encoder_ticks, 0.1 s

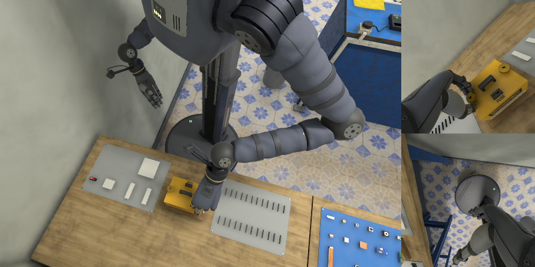R joints -45 9 0 122 39 -75 95, 174 -112 71, 9 92 -37, -8 -36 -93, 96, tips 15 -12 123, 21 106 124, 4 106 125, -13 107 122, -28 104 102. L joints -26 49 -18 125 -2 -60 66, 342 311 101, 0 -1 -100, -96 -28 0, 24, tips 16 -26 125, 25 -64 125, 6 -65 125, -10 -41 56, -22 -41 51. Torso joints 875. Base. Camera 424 392 847, -31 -30 -90, -68 73 -1
1537,2155,2043,3438,2490,1198,3126,96,15,-12,123,21,106,124,4,106,125,-13,107,122,-28,104,102,1756,2607,1843,3466,2022,1362,2797,24,16,-26,125,25,-64,125,6,-65,125,-10,-41,56,-22,-41,51,875,0,0,2048

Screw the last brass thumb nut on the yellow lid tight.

1539,2155,2043,3439,2489,1195,3128,96,15,-12,123,21,106,124,4,106,125,-13,107,122,-28,104,102,1815,2406,1856,3455,1884,1092,2926,30,15,-24,124,24,-69,125,6,-69,125,-10,-40,62,-22,-40,54,874,0,0,2048
